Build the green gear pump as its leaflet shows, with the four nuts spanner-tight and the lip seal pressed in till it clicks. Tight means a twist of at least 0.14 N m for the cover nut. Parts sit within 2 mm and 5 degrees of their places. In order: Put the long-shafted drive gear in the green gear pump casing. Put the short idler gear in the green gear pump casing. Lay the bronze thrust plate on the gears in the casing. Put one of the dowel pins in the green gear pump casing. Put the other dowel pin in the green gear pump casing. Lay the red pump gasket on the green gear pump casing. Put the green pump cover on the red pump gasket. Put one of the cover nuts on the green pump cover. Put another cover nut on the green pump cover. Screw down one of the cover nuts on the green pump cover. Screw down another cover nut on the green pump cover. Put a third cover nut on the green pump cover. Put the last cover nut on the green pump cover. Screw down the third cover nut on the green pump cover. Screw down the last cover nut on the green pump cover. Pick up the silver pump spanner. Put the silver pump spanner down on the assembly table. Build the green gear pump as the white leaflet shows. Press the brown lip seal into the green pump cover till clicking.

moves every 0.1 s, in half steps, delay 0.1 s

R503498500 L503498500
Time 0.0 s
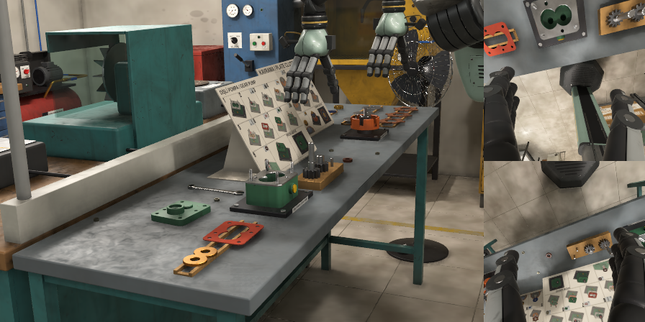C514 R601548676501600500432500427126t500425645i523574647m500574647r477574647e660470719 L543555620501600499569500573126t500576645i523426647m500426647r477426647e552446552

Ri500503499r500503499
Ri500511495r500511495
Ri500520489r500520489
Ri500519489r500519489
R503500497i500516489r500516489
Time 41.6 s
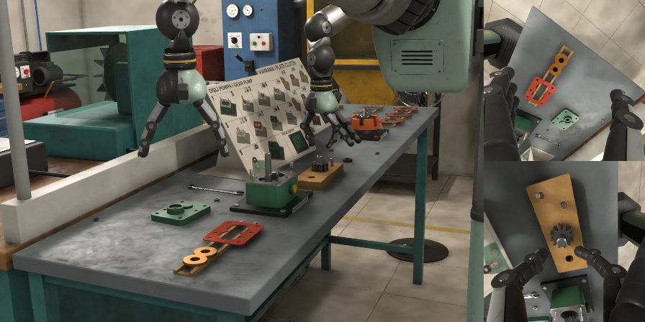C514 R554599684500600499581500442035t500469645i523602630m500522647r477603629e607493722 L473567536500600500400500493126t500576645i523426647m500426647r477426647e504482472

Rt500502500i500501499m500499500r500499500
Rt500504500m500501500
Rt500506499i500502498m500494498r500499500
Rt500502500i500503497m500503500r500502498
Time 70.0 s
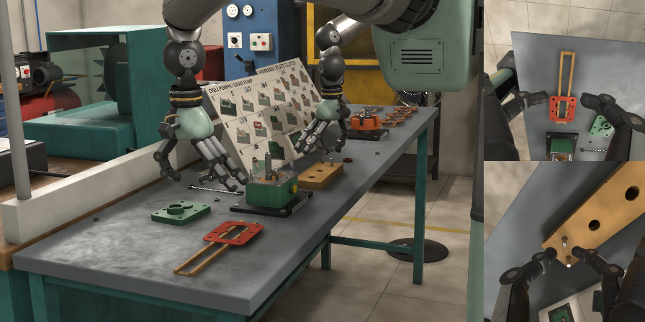C514 R562606695500600500409501459020t500480645i523601631m500518646r477603629e621499723 L475583534500600500410500543040t500530629i523400631m500472630r477400631e504486471

hold
R502498496 L503498500
hold
hold
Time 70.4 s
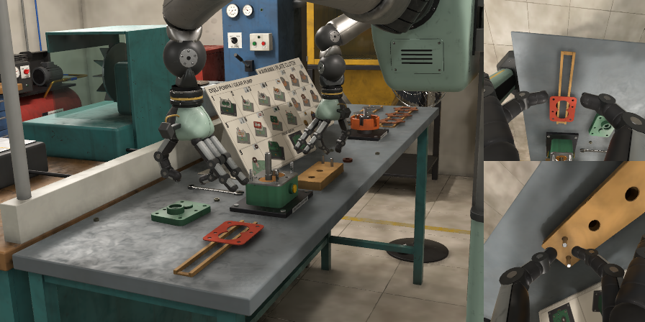C514 R562606695500600500409501459020t500480645i523601631m500518646r477603629e621499723 L475583534500600500409500543040t500530629i523400631m500472630r477400631e504486472

hold
hold
R500520503e496514501
R498538504e492528499
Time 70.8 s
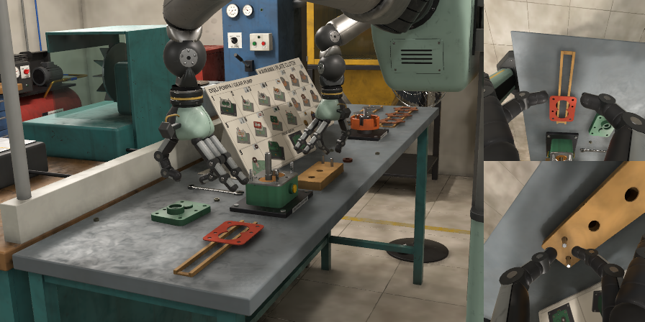C514 R562607695500600500409500459020t500480645i523601631m500518646r477603629e620499723 L475583534500600500410500543040t500530629i523400631m500472630r477400631e504486472

R500536503
R501522502
R502510499
hold
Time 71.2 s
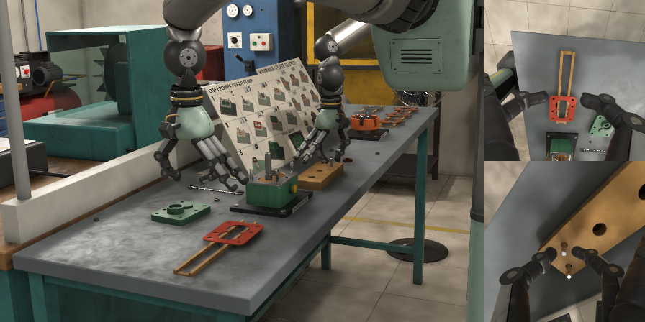C514 R562614695501600500409501459020t500480645i523601631m500518646r477603629e619503723 L475583534500600500410500543040t500530629i523400631m500472630r477400631e504486472

R502498499
hold
hold
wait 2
R500500500
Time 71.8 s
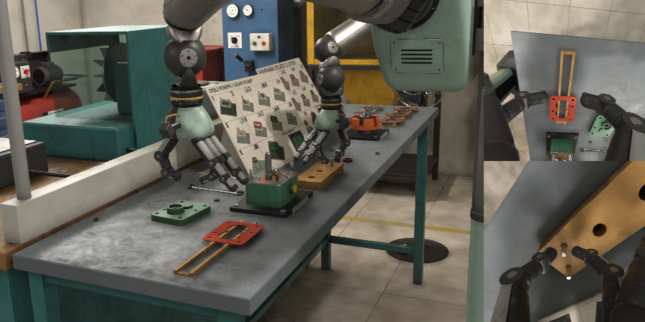C514 R562614695500600500409500459020t500480645i523601631m500518646r477603629e619503723 L475583534500600500410500543040t500530629i523400631m500472630r477400631e504486472

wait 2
R503498500
hold
Rt500504500m500497500
Rt500505500m500495500
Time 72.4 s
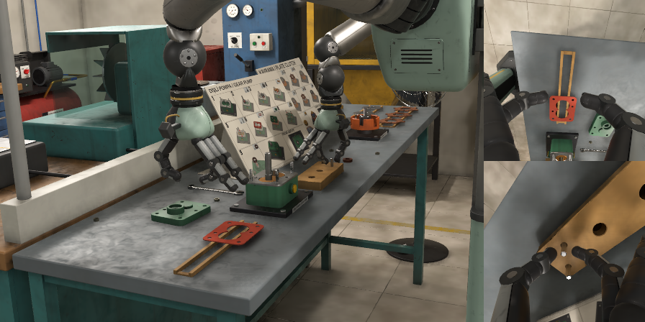C514 R562614695500600500409500459019t500481645i523601631m500518646r477603629e619503723 L475583534500600500410500543040t500530629i523400631m500472630r477400631e504486472

Rt500505500
Rt500505500m500495500
Rt500505500m500495500
Rt500505500m500495500
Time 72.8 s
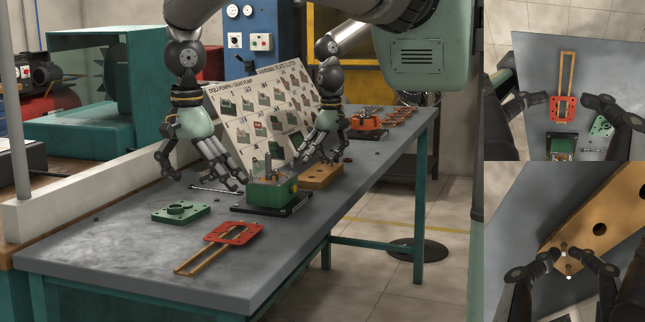C514 R562614695500600500409500459008t500486645i523601631m500512647r477603629e619503723 L475583534500600500410500543040t500530629i523400631m500472630r477400631e504486472

Rt500505500m500495500
Rt500502499i500501499m500496498r500499501
Rt500505497i500499500m500491495r500496504
Rt500508496i500496503m500486493r500494505
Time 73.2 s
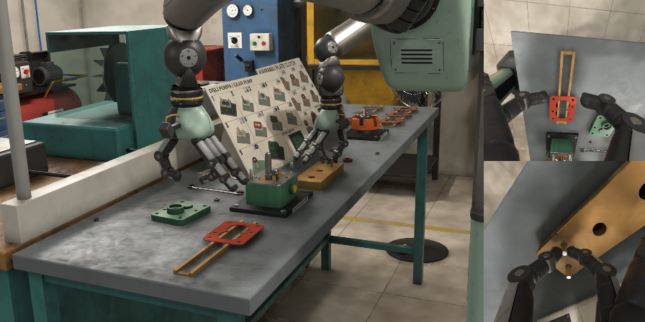C514 R562614695500600500409500459004t500488645i523601631m500510647r477602629e619503723 L475583534500600500410500543040t500530629i523400631m500472630r477400631e504486472

Rt500509496i500494505r500494505
Rt500509496i500495504m500486494r500494505
Ri500496503r500494505
Rr500493505
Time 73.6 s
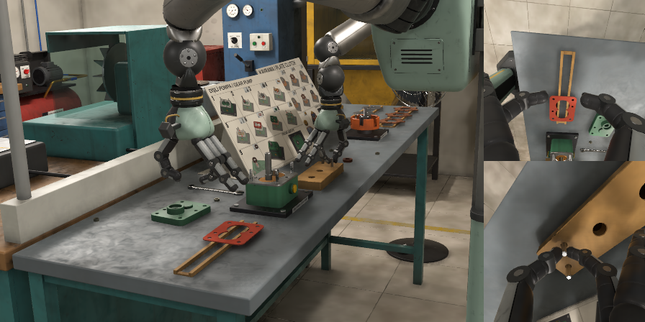C514 R562614696500600500409500459002t500489645i523593637m500509646r477596635e619503723 L475583534500600500410500543040t500530629i523400631m500472630r477400631e504486472

Ri500497502
R499482496
R492452491r500496502
R477440472i500499501r500495503
